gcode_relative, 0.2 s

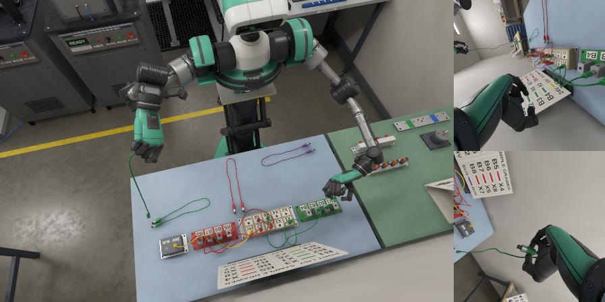R 467 -450 1421, 18 -64 -75, 97 25 1, 3, tips 18 35 106, 18 60 108, 6 45 62, -10 43 56, -22 42 50. L 659 176 1090, 79 -34 -51, 40 92 1, 15, tips 17 -26 106, 17 -68 108, 6 -43 74, -10 -40 66, -21 -39 59. Base. Camera 828 -275 2021, -46 9 -88, 23 97 -3

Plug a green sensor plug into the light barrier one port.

T1 G91 G1 X0.0 Y0.0 Z0.0 A0.0 B0.0 C0.0 S0.0
T2 G91 G1 X0.0 Y0.0 Z0.0 A0.0 B0.0 C0.0 S14.6
